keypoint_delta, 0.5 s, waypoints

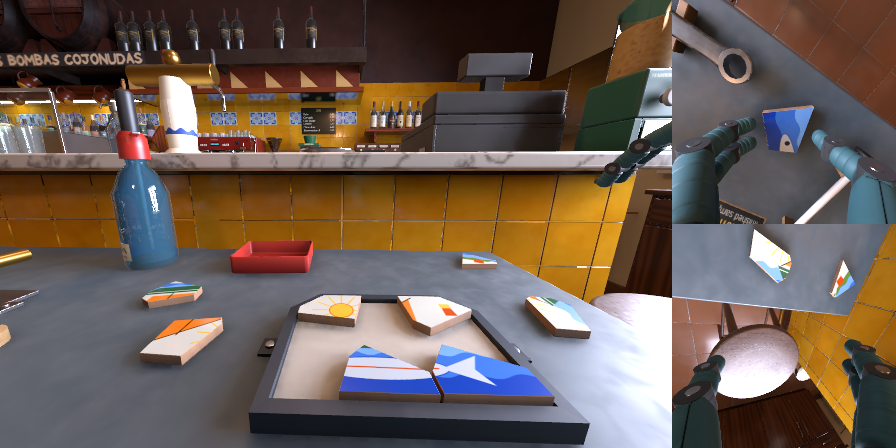R 390 25 241, 16 90 41, -22 -37 90, 126, tips 0 -75 146, 12 74 147, -12 74 147. L -711 156 199, -1 100 -1, -88 -1 -48, 61, tips 0 40 145, 12 -38 147, -12 -38 146. Base. Camera 184, 0 21 98, 100 0 0

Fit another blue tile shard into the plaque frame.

R500500500m500500500 L500511500510501505491501494t500494500i500506500m500506500
